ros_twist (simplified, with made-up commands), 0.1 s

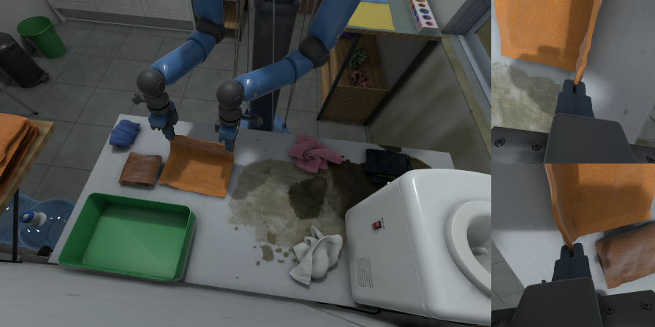R 400 -316 854, 10 0 -99, 99 -8 10, 3. L 416 -94 854, 14 -1 -99, -99 7 -14, 3. Base. Camera 823 6 1540, -45 -5 -89, -14 99 2

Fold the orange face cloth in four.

right_twist: {linear: {x: 0.156, y: -0.001, z: 0.010}, angular: {x: 0.00, y: 0.00, z: 0.00}}
right_gripper: {position: 0.000}
left_twist: {linear: {x: 0.151, y: -0.010, z: 0.000}, angular: {x: -0.01, y: -0.15, z: 0.04}}
left_gripper: {position: 0.000}
cmd_vel: {linear: {x: 0.000, y: 0.000}, angular: {z: 0.00}}
